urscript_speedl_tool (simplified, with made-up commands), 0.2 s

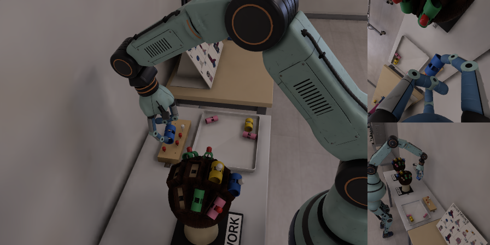R -68 627 701, 32 95 3, -94 32 13, 51, tips 0 28 102, 32 18 147, -31 18 147. Base. Camera 867, -4 65 75, 100 5 0

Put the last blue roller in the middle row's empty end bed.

speedl(in_tool([0.207, 0.028, -0.106, 0.16, -0.01, 0.06]), a=5)
rq_move(190)
set_thumb([0.000, 0.000, 0.000])
set_index([0.000, 0.000, 0.000])
set_middle([0.000, 0.000, 0.000])
set_base([0.000, 0.000, 0.00])
